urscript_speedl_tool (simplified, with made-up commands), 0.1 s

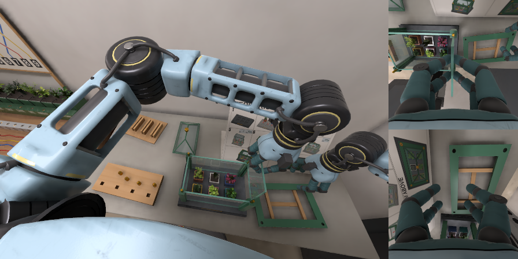R 389 515 165, 0 100 1, -2 1 -100, 46, tips 19 -31 131, 19 31 131, -19 30 131, -19 -30 131. L 190 380 162, -2 100 0, 99 2 -14, 0, tips 19 5 130, 19 -8 130, -19 -8 130, -19 5 130. Base. Head 15 53. Camera 635, 0 80 60, 100 0 0

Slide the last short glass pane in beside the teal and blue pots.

right: speedl(in_tool([0.000, 0.000, 0.000, 0.00, 0.00, 0.00]), a=5)
right: rq_move(152)
right: set_thumb([0.000, 0.000, 0.000])
right: set_index([0.000, 0.000, 0.000])
right: set_middle([0.000, 0.000, 0.000])
right: set_ring([0.000, 0.000, 0.000])
left: speedl(in_tool([-0.001, -0.004, 0.083, 0.00, 0.00, 0.00]), a=5)
left: rq_move(255)
left: set_thumb([0.000, 0.000, 0.000])
left: set_index([0.000, 0.000, 0.000])
left: set_middle([0.000, 0.000, 0.000])
left: set_ring([0.000, 0.000, 0.000])
set_base([0.000, 0.000, 0.00])
set_head([0.00, 0.00])
